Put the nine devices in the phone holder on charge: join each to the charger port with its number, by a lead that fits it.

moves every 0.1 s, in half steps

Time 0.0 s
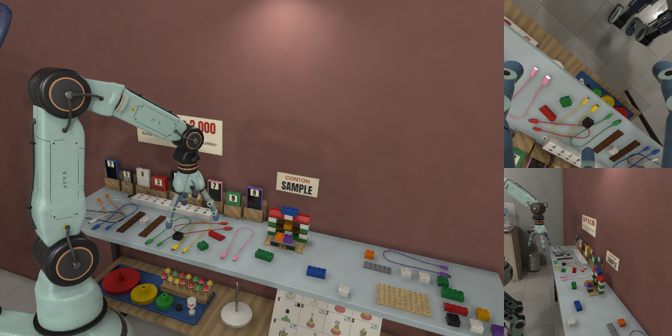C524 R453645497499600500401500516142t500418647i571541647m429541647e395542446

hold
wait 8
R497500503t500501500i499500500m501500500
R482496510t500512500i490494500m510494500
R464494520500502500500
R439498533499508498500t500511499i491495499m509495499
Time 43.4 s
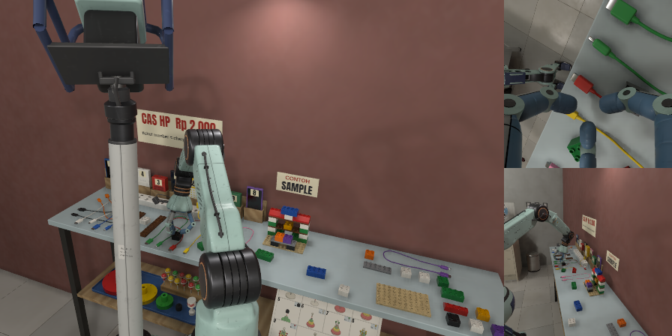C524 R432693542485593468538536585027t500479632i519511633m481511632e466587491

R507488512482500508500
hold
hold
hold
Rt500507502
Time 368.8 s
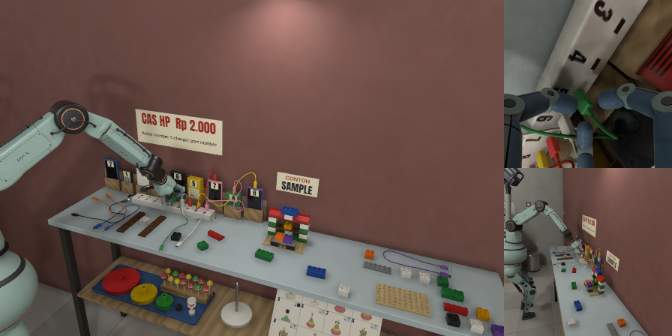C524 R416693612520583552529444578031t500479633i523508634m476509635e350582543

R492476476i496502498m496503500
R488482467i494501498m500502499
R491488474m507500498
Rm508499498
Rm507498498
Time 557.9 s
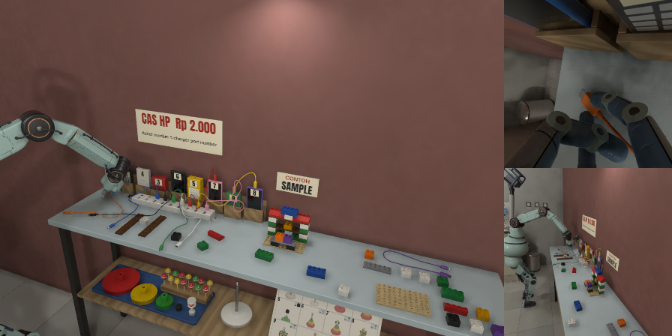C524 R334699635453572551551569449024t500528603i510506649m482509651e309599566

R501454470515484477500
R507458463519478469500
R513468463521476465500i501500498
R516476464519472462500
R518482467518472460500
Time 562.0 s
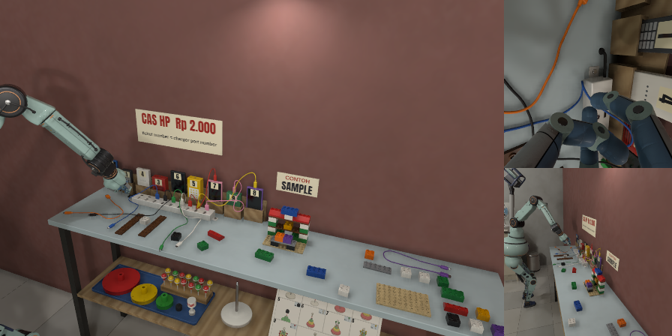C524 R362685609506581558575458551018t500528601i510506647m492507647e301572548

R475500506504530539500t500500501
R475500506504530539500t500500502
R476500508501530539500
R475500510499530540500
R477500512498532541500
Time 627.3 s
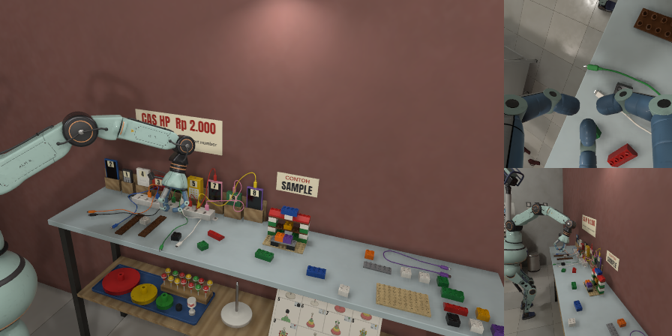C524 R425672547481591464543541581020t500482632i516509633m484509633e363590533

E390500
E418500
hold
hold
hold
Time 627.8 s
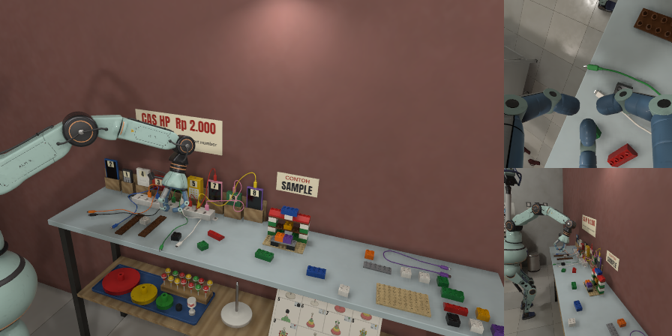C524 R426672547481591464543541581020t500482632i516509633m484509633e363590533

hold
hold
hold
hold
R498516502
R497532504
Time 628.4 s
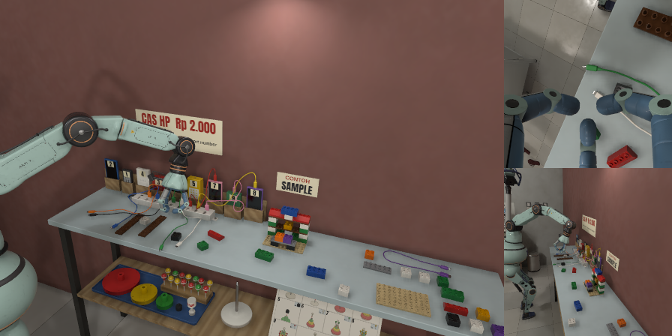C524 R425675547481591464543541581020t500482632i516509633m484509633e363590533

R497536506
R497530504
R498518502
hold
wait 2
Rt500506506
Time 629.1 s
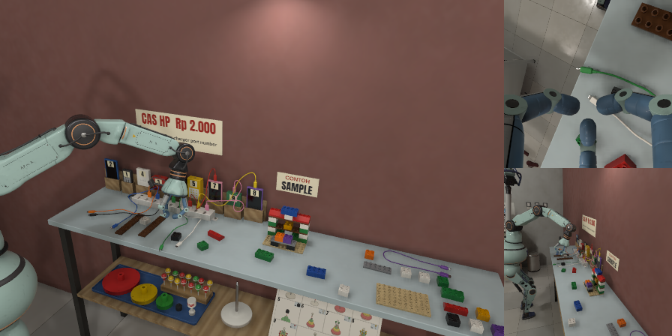C524 R425680547481591464543541581020t500482632i516509633m484509633e363592534

Rt500509502
Rt500515494
Rt500516492
Rt500515491
Rt500514490
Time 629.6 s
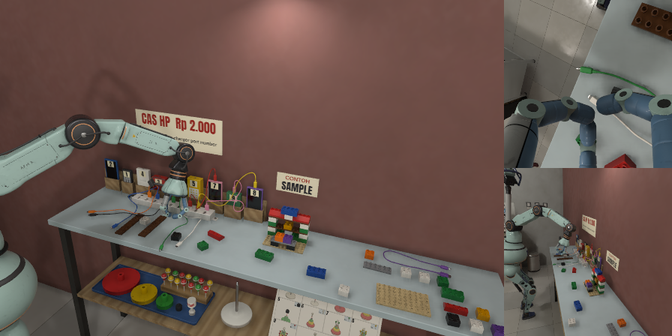C524 R425680547481591464543541581009t500501628i516509633m484509633e363592534

Rt500514489
Rt500513488
Rt500512487
Rt500511486
Rt500510487
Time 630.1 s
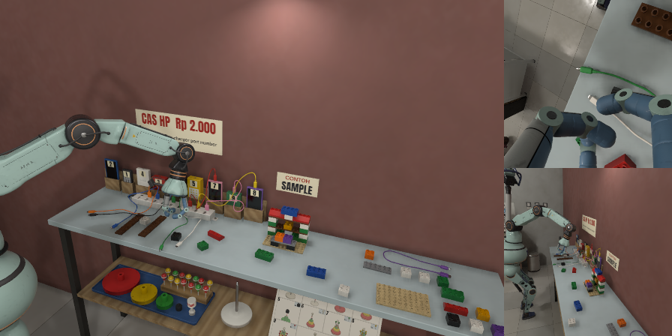C524 R425680547481591464543541581022t500520610i516509633m484509633e363592534

Rt500507490
Rt500504496
Rt500502498
hold
hold
Rt500500501
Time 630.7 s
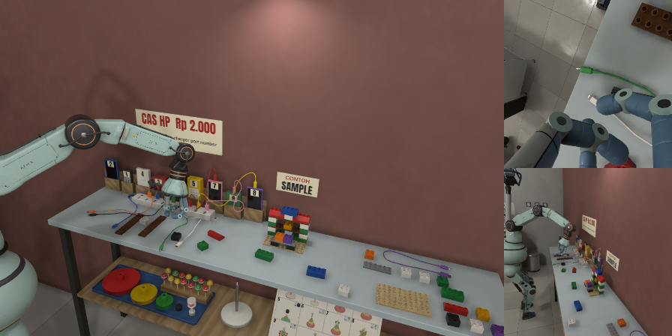C524 R425680547481591464543541581027t500528601i516509633m484509633e363592534

hold
Rt500500501
Rt500500498
Rt500500497
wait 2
R494516489500488500500t500499499
R489530480500476500500t500499500
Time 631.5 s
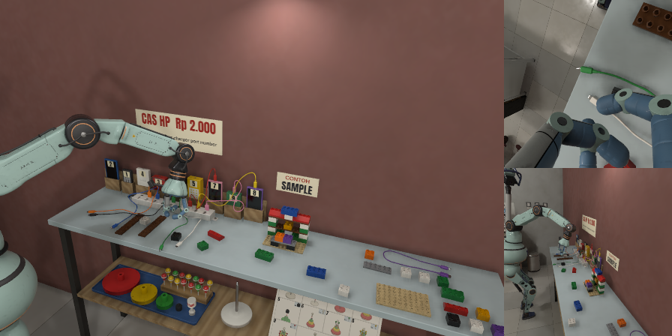C524 R424681547482591464540541582027t500528599i516509633m484509633e363591534

R488534478500470500500t500500501
R487534480500468500500
R489532480500466498500t500501502
R489534480498466498500
R488542478498470500500t500499498
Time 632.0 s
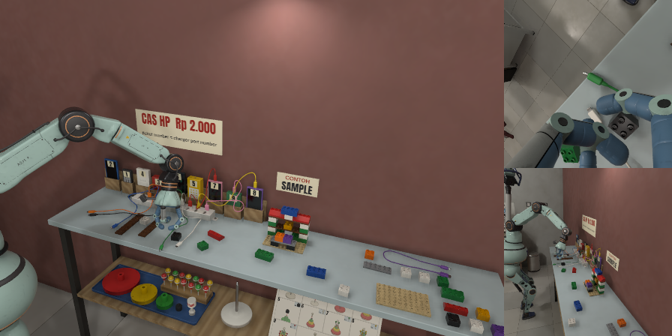C524 R421691540494591460514541590027t500528601i516509633m484509633e359586534

R488548478500476500500t500499499
R488548478500486500500t500499499
R489544482t500500499
R492538486t500500499
R495530491
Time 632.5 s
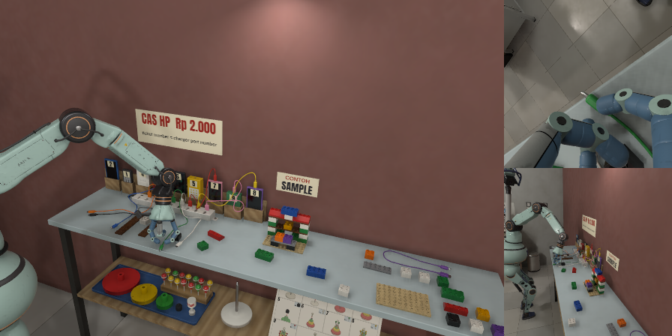C524 R419703535498591459503541591026t500527598i516509633m484509633e360587534

R497524495t500500501
R498518498
Rt500501502
hold
Rt500500498
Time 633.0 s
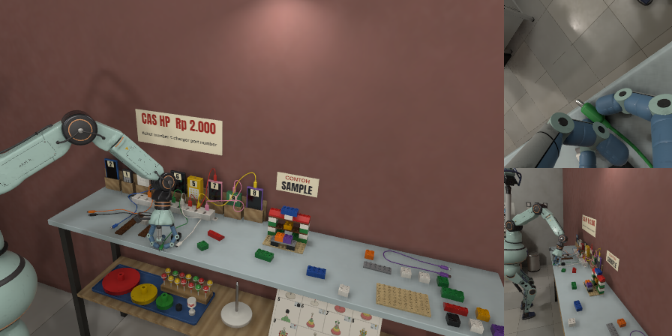C524 R418706535498591459504541591026t500528599i516509632m484509632e361589535

Rt500499498
hold
R500500500500498500500
R500496498500494500500
hold
Rt500500501
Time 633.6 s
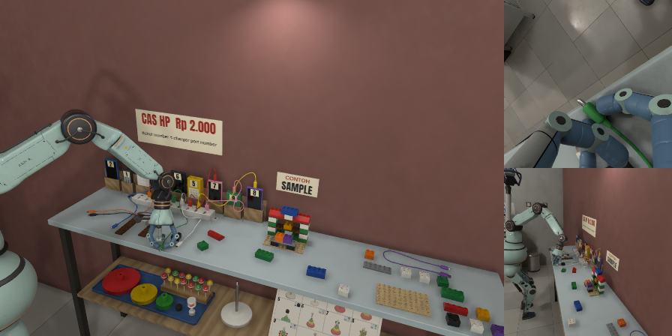C524 R418706534500591459501541591026t500527598i516509633m484509633e361588534

hold
Rt500501502
Ri496498501m504498501
Rt500500498
Rt500499498i493496495m507496495
Ri493496495m507496495
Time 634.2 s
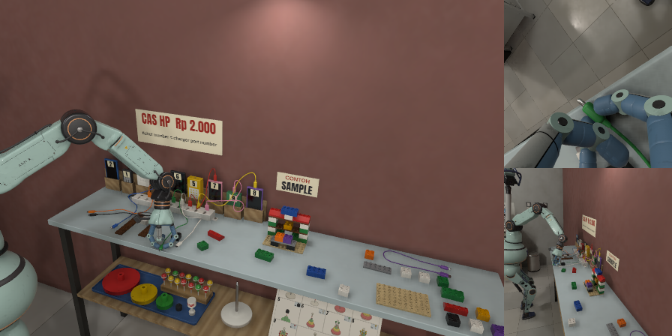C524 R418706534500591459501541591022t500527598i513507633m487507633e361588534

Ri493496495m507496495
Ri492498495m508498495
hold
Rt500501501
hold
Rt500501502
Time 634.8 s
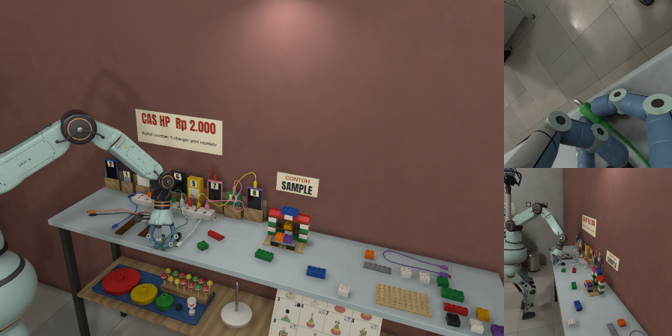C524 R418706534500591459501541591020t500527599i513505632m487505632e361588534

hold
hold
R500486502
R501470506
R504454513
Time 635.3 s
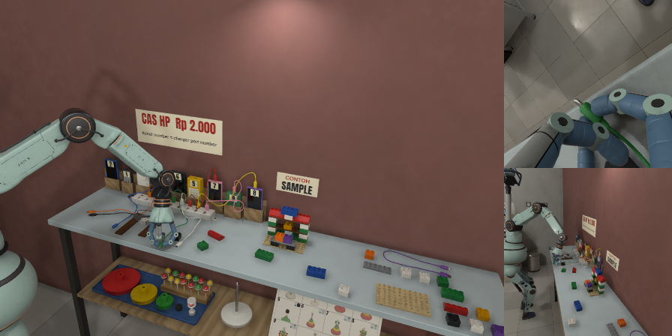C524 R418703535500591459501541591021t500528600i513505632m487505632e360587534

R507440521504500499500
R512424537517504497500
R516412549531508495500
R519414558542508493500
R522422563548510492500
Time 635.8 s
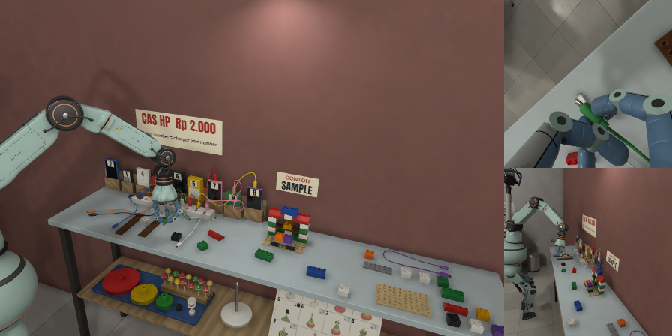C524 R422682547502598479507521598021t500528600i513505632m487505632e353575530

R522434563548510492500
R522438565550510490500
R521446566552510491500
R522450565552510491500
R523454567550510490500
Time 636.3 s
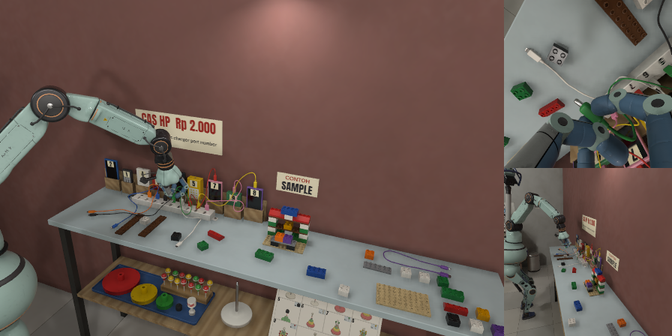C524 R428667565510597523516476596021t500528600i513505632m487504632e348567523

R524454571550512490500
R524460575550510490500
R525462581550510490500
R529464590550510490500
R533468595548510492500
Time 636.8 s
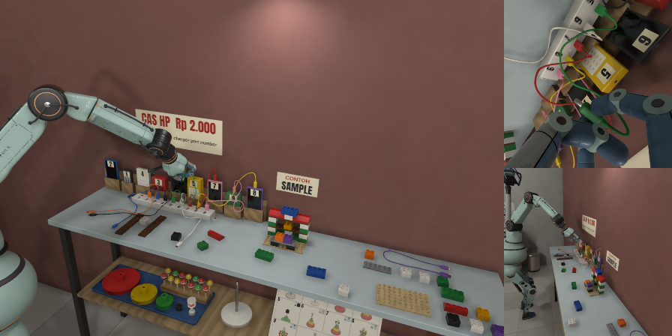C524 R435654588522576561521435573021t500528600i513505632m487504632e348567523

R530478588538508492500
R528490576527506494500
R520502560517502497500
R517508543
R510506526
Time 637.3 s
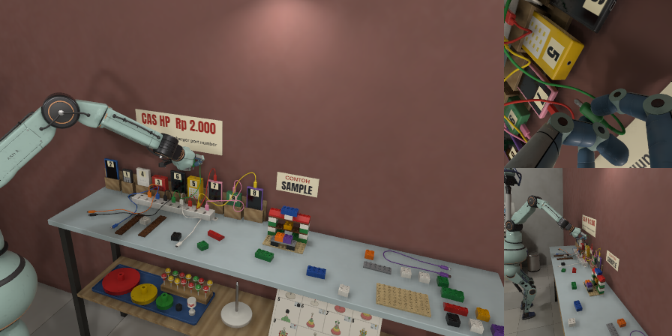C524 R442652607528561574521421557021t500528600i513505632m487504632e353574528

hold
hold
hold
hold
R500514512502500498500
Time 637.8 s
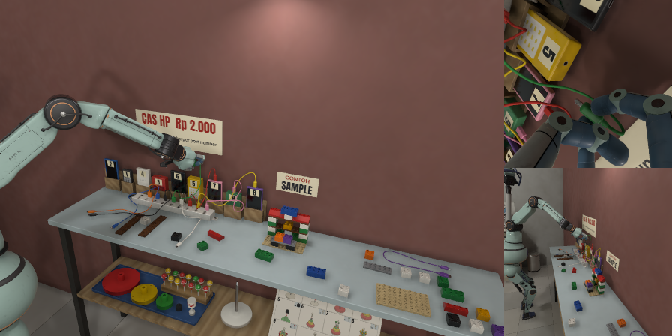C524 R442652608528561574521421557021t500528600i513505632m487504632e353575529

R500526524505500497500
R501536533507500495500
R503536533509500493500
R502536525509502493500
R502530514507502495500
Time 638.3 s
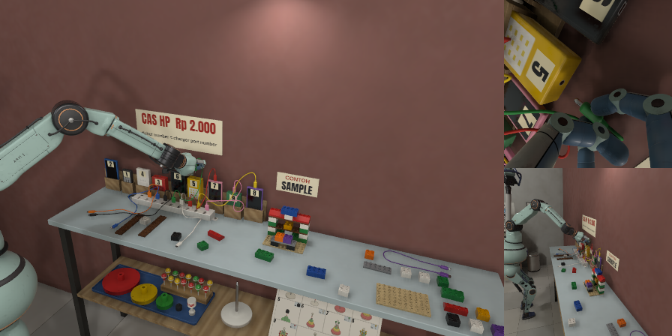C524 R442660615531555578517416552021t500528600i513505632m487504631e356581533

R499518506
hold
hold
hold
hold
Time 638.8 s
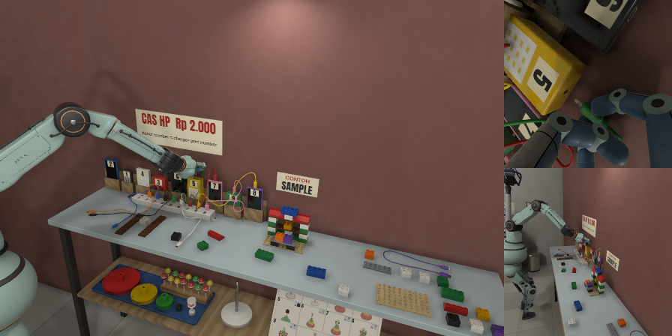C524 R442663616532553578517415551021t500528600i513505632m487504631e357582534

R496508497504498499500
R493516493507498495500
R497516493
R500512498502500498500
R500506500
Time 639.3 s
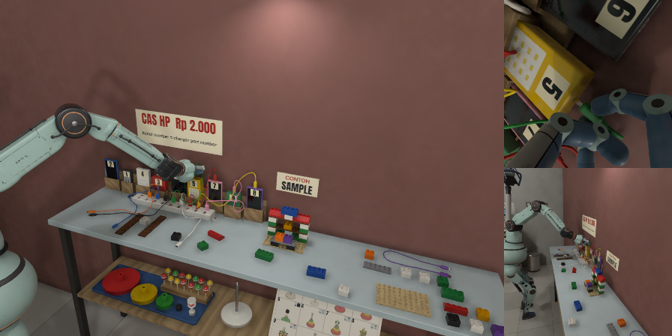C524 R442666615532550580514413548021t500528600i513505632m487504631e357583534

hold
hold
R500504500
R500508500498500502500
R498508500487500506500
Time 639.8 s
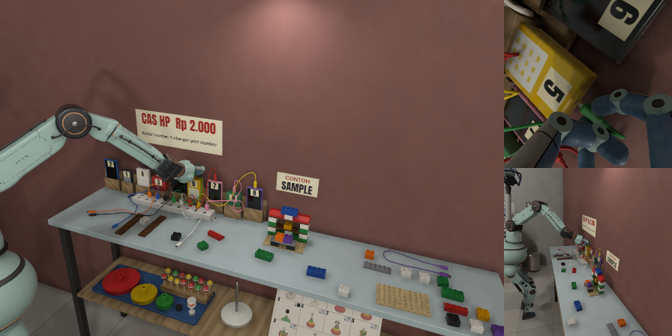C524 R441667615532551580515414549021t500528600i513506632m487505632e358584534

R498504498476498510500
R498500498470500511500
R499500496470500511500
R500500498481500507500
hold
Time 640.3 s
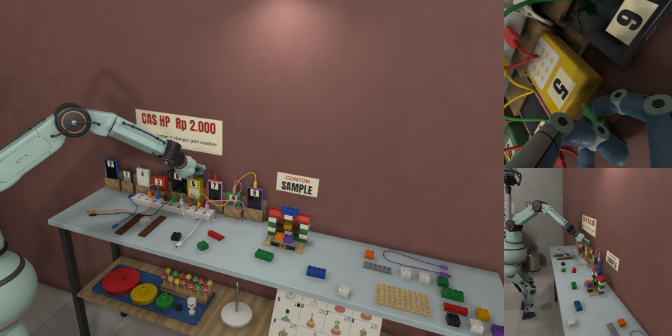C524 R441667614526569567521428566021t500528600i513506631m487505632e356583535

hold
hold
R500502500496500501500i496499498m504499498
R500500500491500503500i499500500m501500500
R500500500489500504500t500498501i502501500m498501500
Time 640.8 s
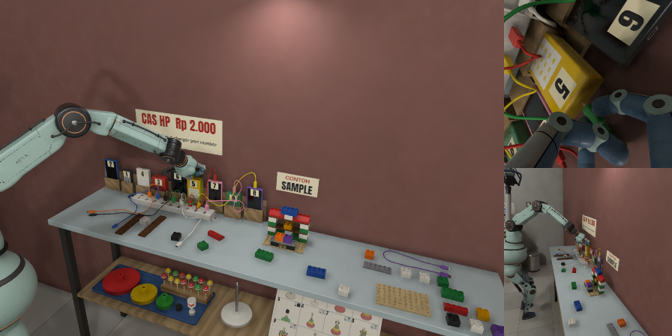C524 R441667614525572564522431569021t500528600i513506632m487505632e356583536

R500498500489500504500t500496502i504502500m496502500
R500488502491502505500t500485511i510506500m490506500
R501478504493502505500t500471522i508506500m493506500
R501472504495502503500t500469524i503503501m498503501
R501476504495502503500t500472520i497499501m504500501
